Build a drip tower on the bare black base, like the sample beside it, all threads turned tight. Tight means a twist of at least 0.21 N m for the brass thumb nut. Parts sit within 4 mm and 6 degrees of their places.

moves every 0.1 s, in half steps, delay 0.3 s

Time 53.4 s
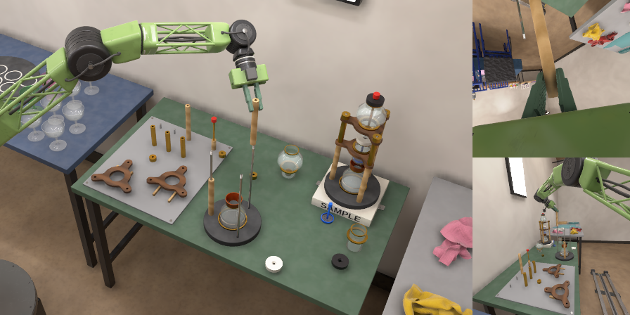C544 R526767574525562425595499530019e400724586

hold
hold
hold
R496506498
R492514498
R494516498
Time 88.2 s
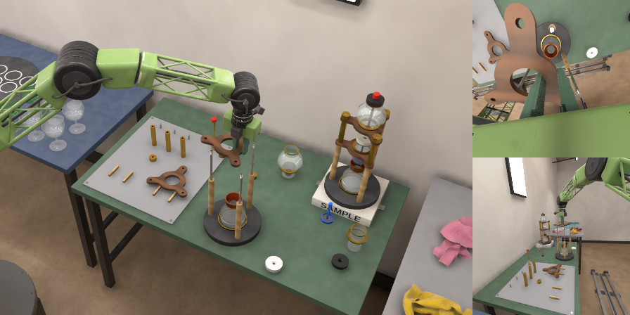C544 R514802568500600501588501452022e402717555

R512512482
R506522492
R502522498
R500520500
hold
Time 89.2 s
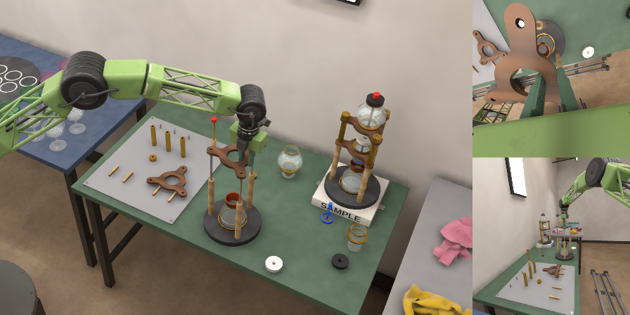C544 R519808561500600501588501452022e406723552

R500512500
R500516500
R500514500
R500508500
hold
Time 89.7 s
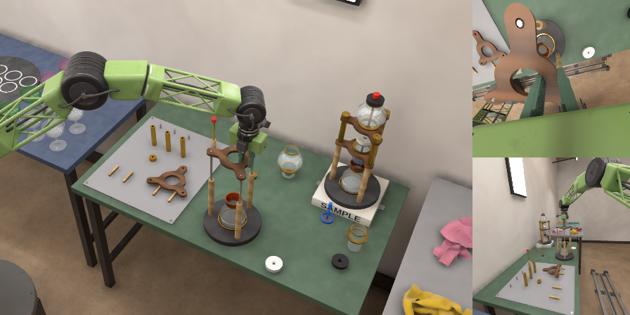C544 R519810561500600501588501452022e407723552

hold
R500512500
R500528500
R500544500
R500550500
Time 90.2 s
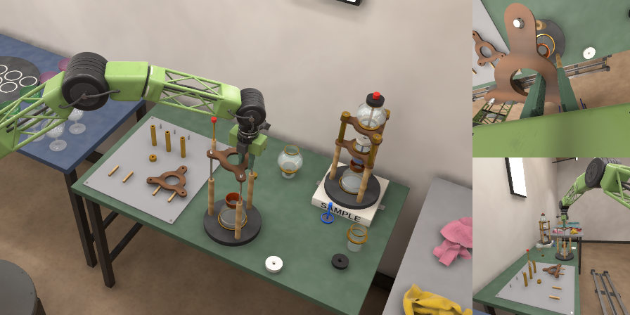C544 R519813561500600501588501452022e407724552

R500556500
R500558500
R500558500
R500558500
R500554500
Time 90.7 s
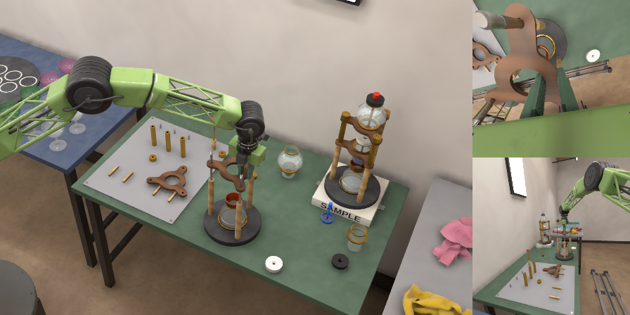C544 R519827561499600501588501452022e410728552

R500548500
R500534500
R500522500
R500508500
hold
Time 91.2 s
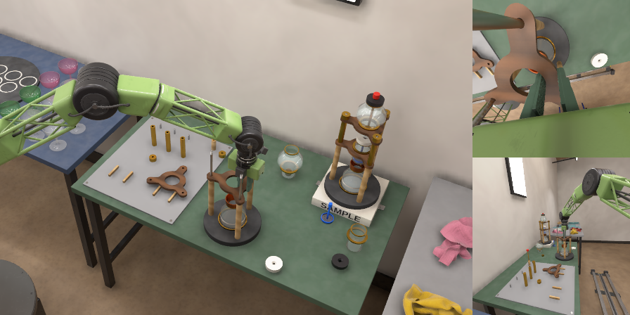C544 R519839561499600501588501452022e413732552

hold
R498504500500500500513
hold
hold
hold
hold
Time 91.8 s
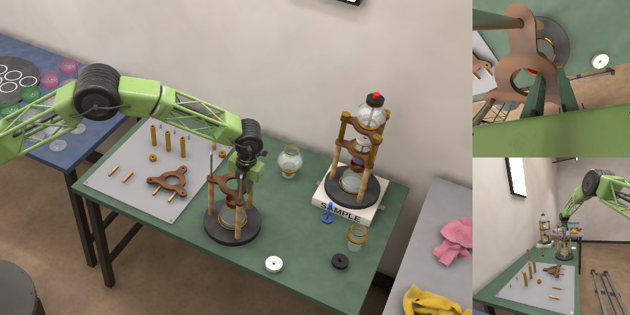C544 R519841561500600501588500452024e413733552

hold
R500480500
R500458500
R500440500
R500436502500500500507
R494428508
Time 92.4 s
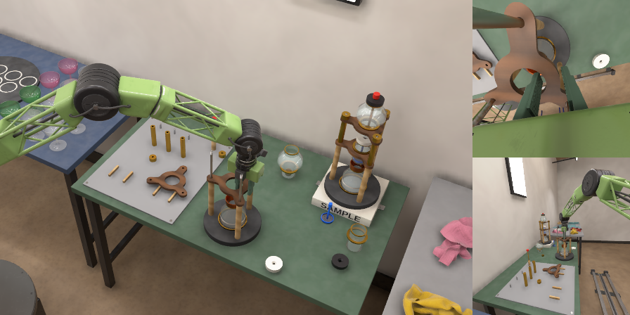C544 R519840561500600501588501452036e413732552

R486426516
R469446535500498500500
R455478553
R442506569500498500500
R434524574500498500500
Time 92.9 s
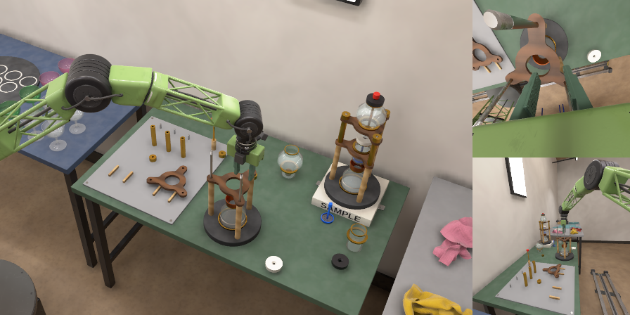C544 R518822563500600501588500452043e408724553

R432534578500498502500
R432534576500496502500
R432534576
R432532578500498500500
R432532578500498500500
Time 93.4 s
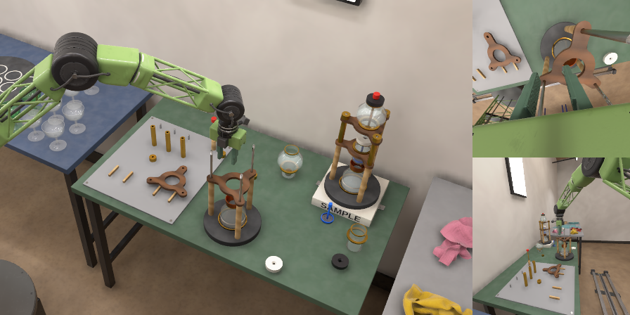C544 R502823581500600500589500454043e398714563

R432532576500498500500
R432534578500498500500
R432534578
R432532576500498500500
R432532576500496502500
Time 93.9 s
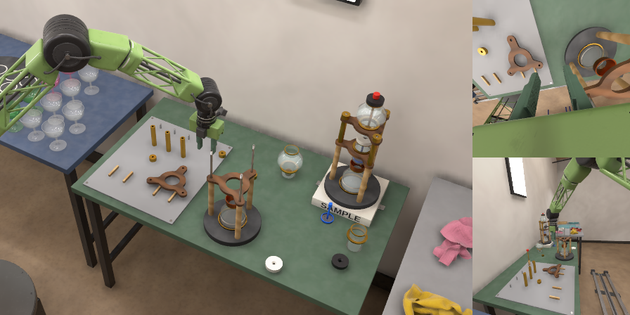C544 R482834604500600500590500456043e388707578

R432534578
R434536578500498500500
R432534576500498500500
R432532578500498500500
R432534578500498500500
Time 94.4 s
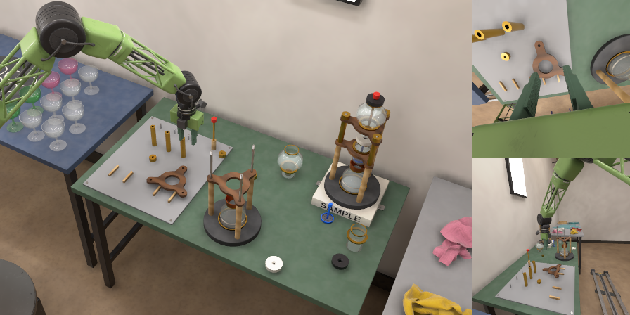C544 R466842623500600500591500458043e383705589

R432534578
R434534576502496500500
R432532576
R434532574500498500500
R438530570
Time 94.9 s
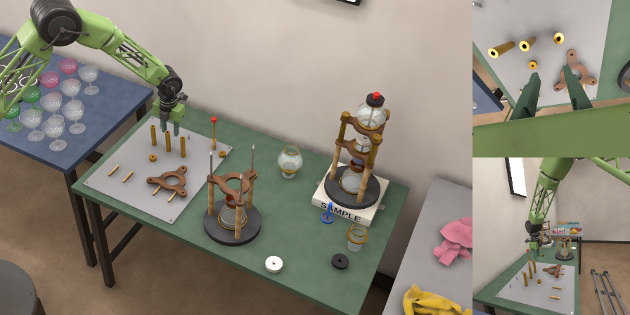C544 R445852646500600499591499459043e375706607

R453524557500498502500
R467516537
R484510518
hold
hold
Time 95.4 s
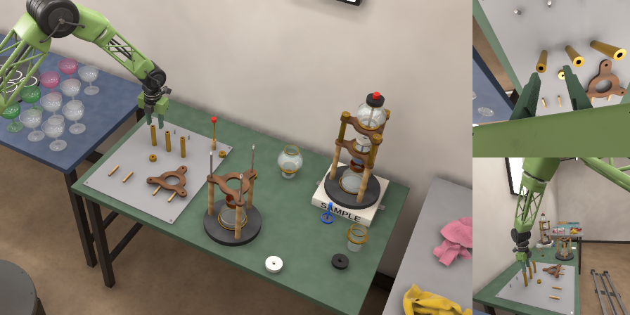C544 R431859663500600499592499461043e370709618

R500500500
hold
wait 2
R500514500500500500492
R500530500
R500542502500498500500
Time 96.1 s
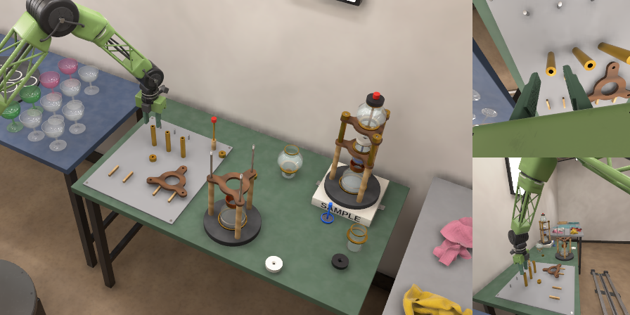C544 R429860665500600500592500462043e369709620

R498542502
R498536500
R500526500
hold
hold
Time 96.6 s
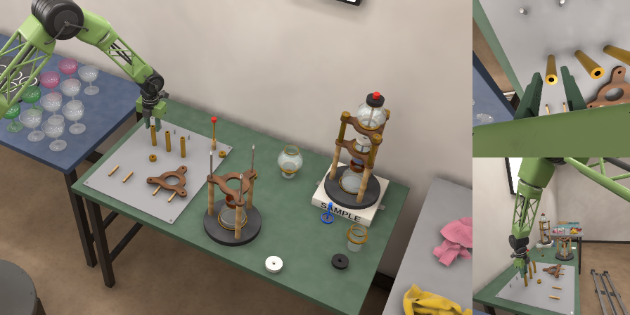C544 R428869665500600500593500462035e373715623

R500500500502500500477
hold
hold
hold
hold
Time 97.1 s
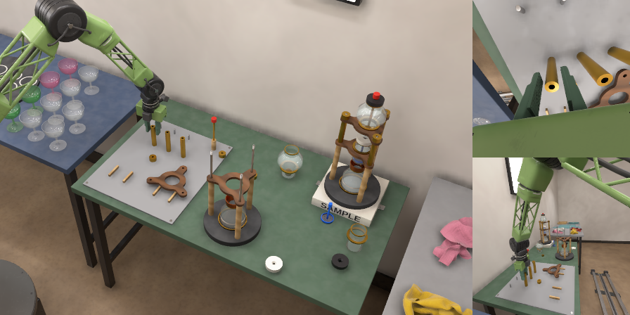C544 R428871665500600500593500462032e374716623

hold
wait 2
R500482500
R500462500
R502446498
R504442494
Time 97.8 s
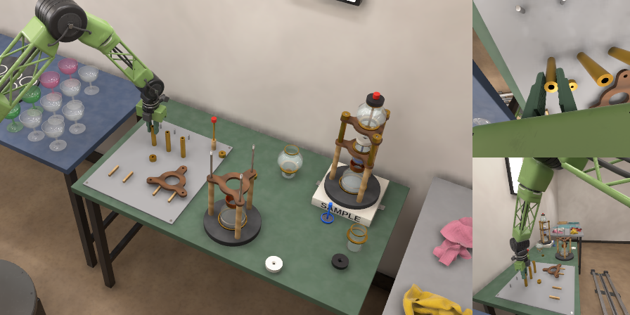C544 R428871665500600500593500462019e373715622

R517434474
R531426453
R544428437498500498500
R550432429
R550432425
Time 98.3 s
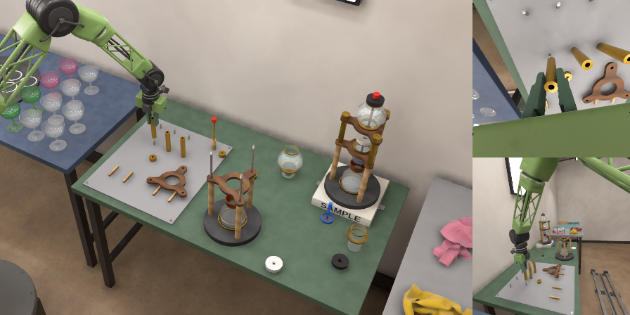C544 R430858663500600500593500462019e369707617

R552432425
R552434427
R552434425
R550434425
R550434425
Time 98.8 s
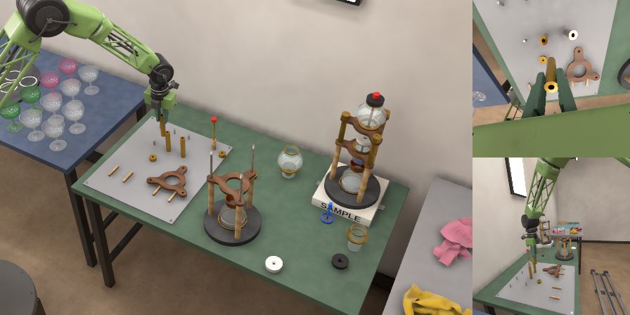C544 R443839644501600500593499462019e369698601

R552432427500500498500
R552434425
R550432427
R550432427
R550434425
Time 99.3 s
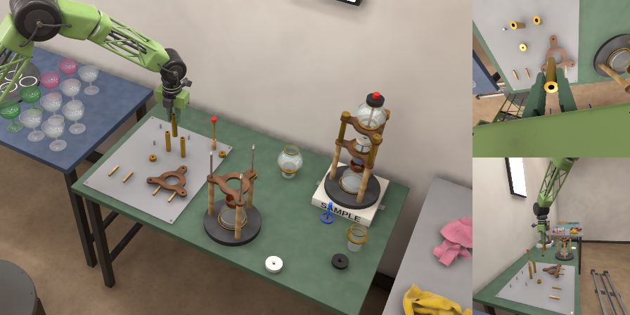C544 R457821624501600500593499462019e369692586

R552434425498500498500
R552434427
R550434427
R552434425
R552434425
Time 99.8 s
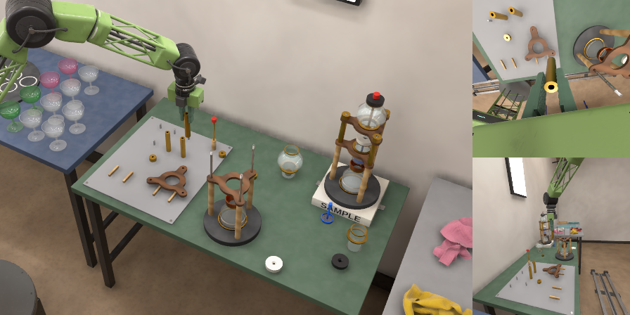C544 R470803604502600500593498462019e370689573

R550436429
R546442433
R537466447
R527492461
R515518480
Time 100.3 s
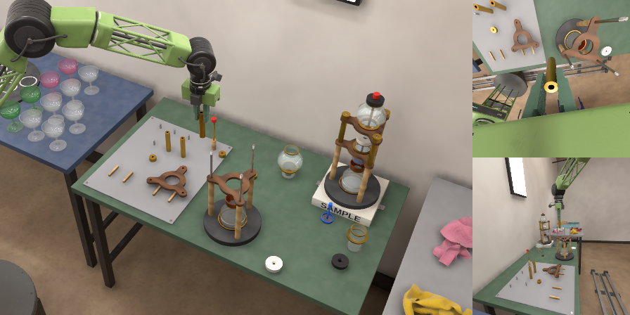C544 R484785584502600499593498463019e374690563

R504532492
R500526498
hold
R500498500500500498500
hold
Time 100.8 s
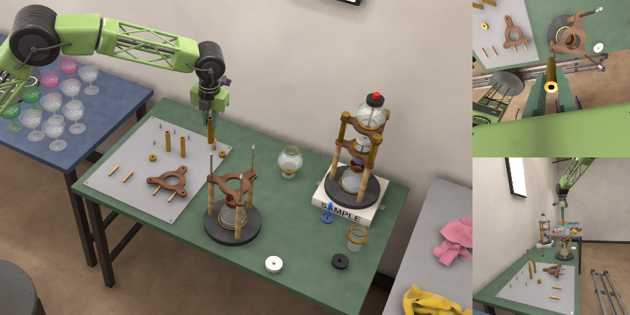C544 R490785575502600499593498462019e378693558

hold
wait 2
R500500488
R503504478
R503512480
R502520492
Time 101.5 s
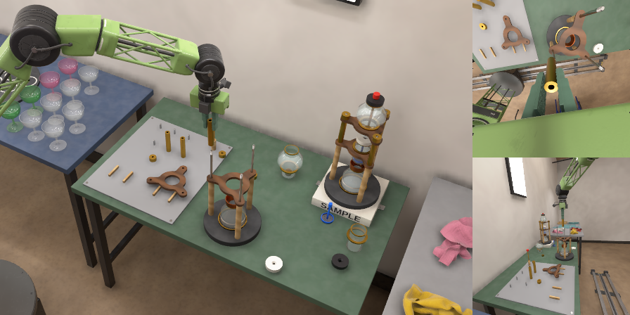C544 R490785575503600499593497462019e378693558

R500522500
R500518500
R500510500
hold
hold
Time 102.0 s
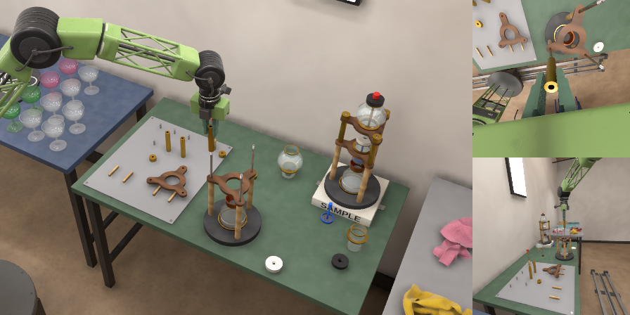C544 R491789572503600499593497463019e379693557

hold
R498506502
R496512502
R496516502
R496514502
hold
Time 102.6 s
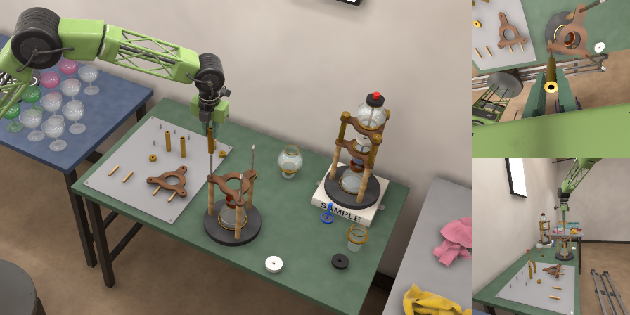C544 R490791572503600499593497462019e379694557

hold
hold
R502514500502500506500
R504530498502500510500
R506548498502500508500
R502554500
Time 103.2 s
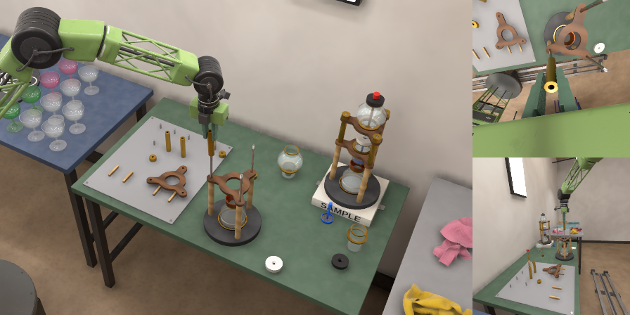C544 R490793572504600499593495462019e379694557

R500564500
R500572500
R500568500
R500558500
R500544500
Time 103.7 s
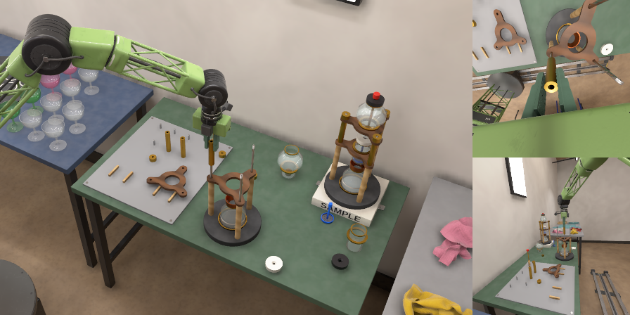C544 R491806572500600500593500462019e385699557

R500526500
R498510500
hold
hold
hold
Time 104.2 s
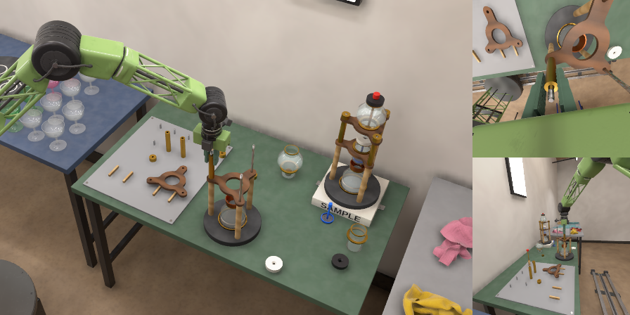C544 R491820572500600500593500462019e389703558

R500500500500500500514
hold
hold
hold
hold
hold
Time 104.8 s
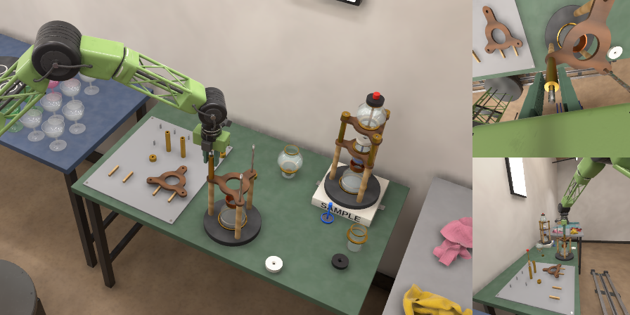C544 R491821572500600500593500462034e389703558

R502480500
R502458500
R498440500
R498432500
R498426502
R498426506500500502509
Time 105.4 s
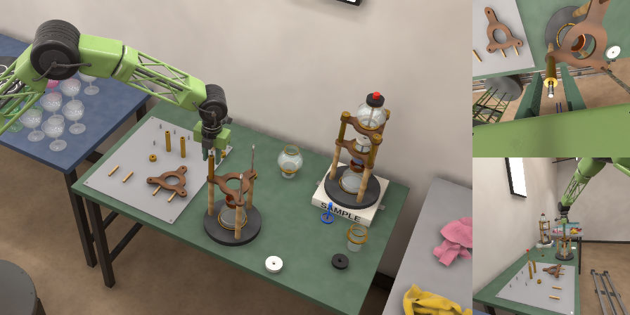C544 R491815572500600500593500462033e387701557

R492438518
R481464534
R471502555
R462536571
R458556577
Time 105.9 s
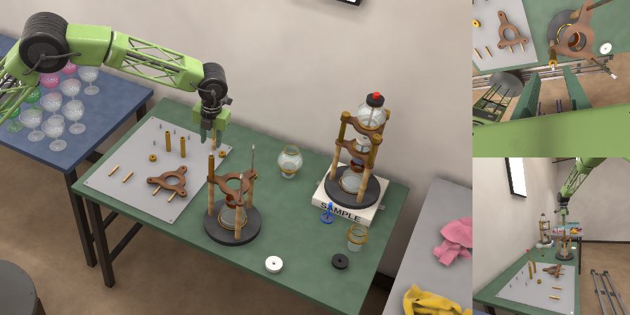C544 R490798573499600500593500462043e382697558

R456562579
R456566579
R456566581
R456564581
R456564579
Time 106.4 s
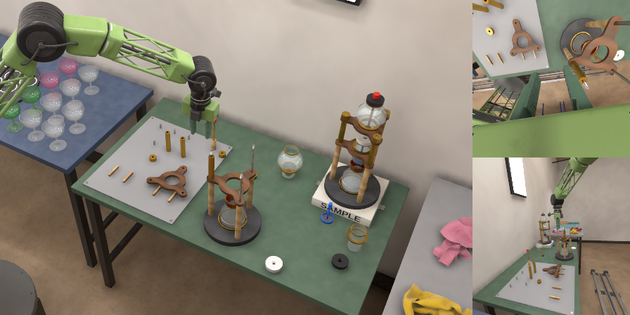C544 R479808594500600500593500462042e378695570

R456566579
R456566579
R456566581
R456564579
R454564579
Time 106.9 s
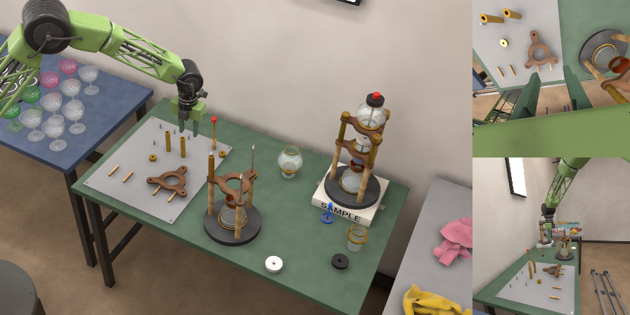C544 R467826615499600500593500462042e378699584

R456564579
R456566581
R456564579500502500500
R456564577
R460560573
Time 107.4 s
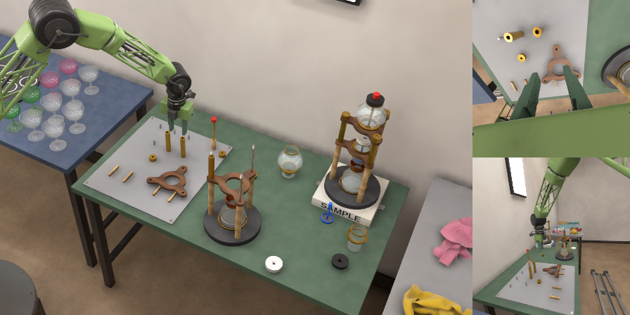C544 R455844637499600500593500462042e378705599

R469548557
R477532539
R487514520
hold
hold
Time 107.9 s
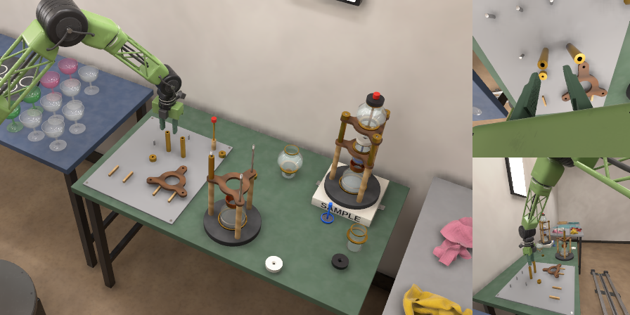C544 R446858654499600499592500462042e378712611

R500500500
hold
hold
hold
R500514500500500500492
R500530502
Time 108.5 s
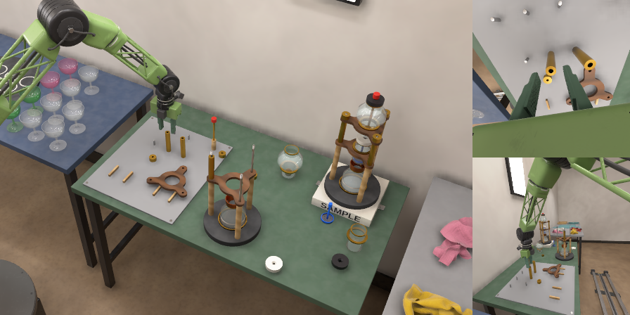C544 R444860657499600500592500462042e378713613

R500544502500498500500
R500544502
R502536502
R500526502
R500510500
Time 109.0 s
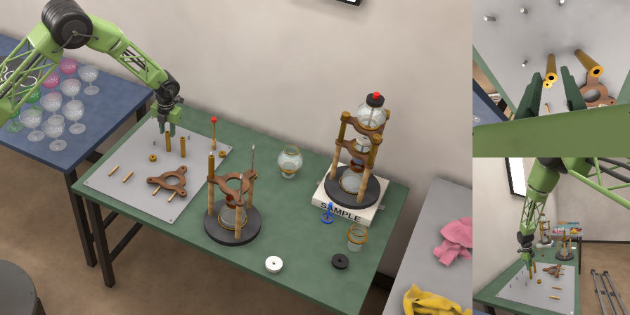C544 R444867657499600500593500462034e380716615

hold
R500500500500500498477
R500500500
hold
hold
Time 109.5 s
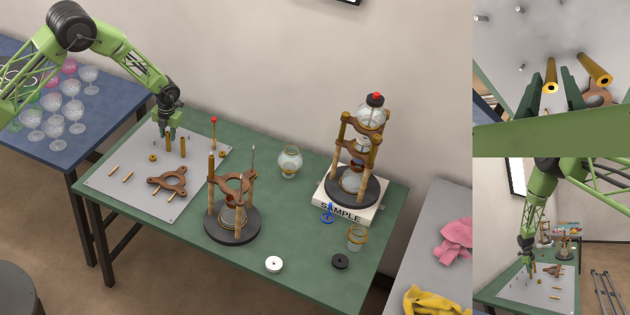C544 R444872657500600500593500462034e382720617

hold
hold
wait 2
R500482500
R500462500
R500444500
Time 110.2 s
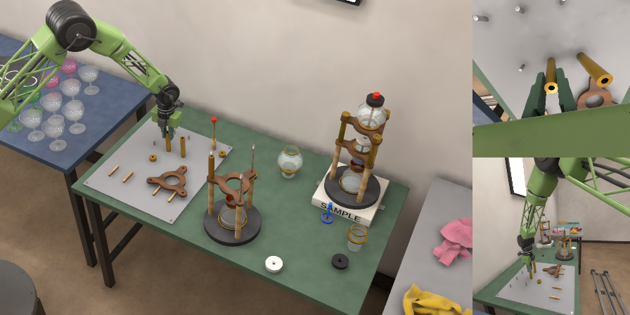C544 R444872657500600500593500462019e382720617

R502438498500496500500
R510422490500492500500
R523406479500486500500
R541408463500482500500
R555418449500478500500
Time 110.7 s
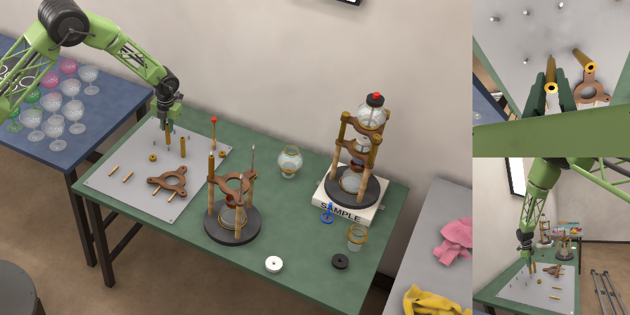C544 R445857656501600500594499465019e377711612

R564430440500476500500
R568434436500476500500
R570438436500476500500
R570438438500476498500
R570438436500474498500
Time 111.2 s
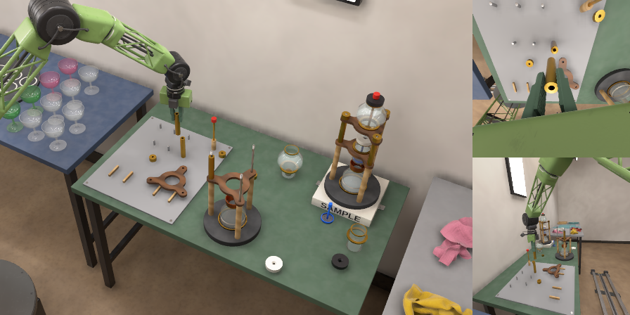C544 R457837644500600500598500483019e376704602

R570438436500474498500
R570438436500476498500
R568436436500476498500
R568438436500476500500
R570438436500476500500
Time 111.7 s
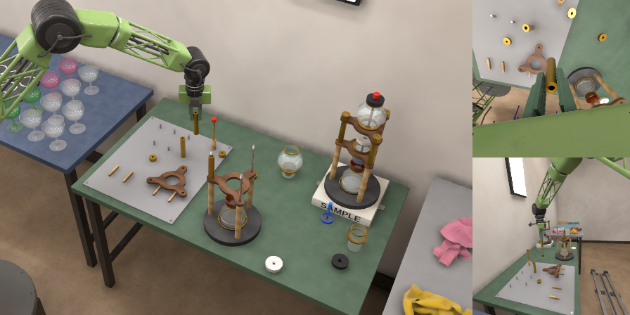C544 R478818625501600501600499508019e381703587

R570438436500474498500
R568438436500474498500
R568438438500476498500
R570440436500476498500
R570438436500476498500
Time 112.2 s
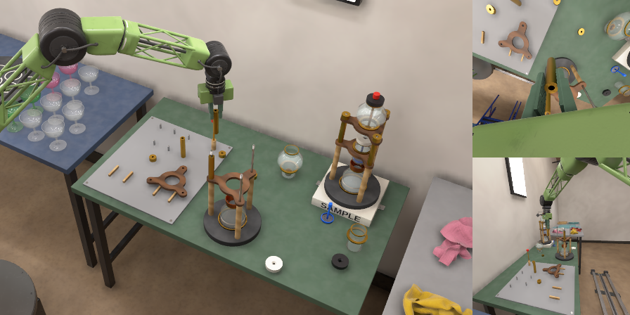C544 R495803610502600501595498530019e387706578

R570440436500476500500
R568440440500476500500
R564448442500476498500
R551468453500482498500
R537492467498488500500
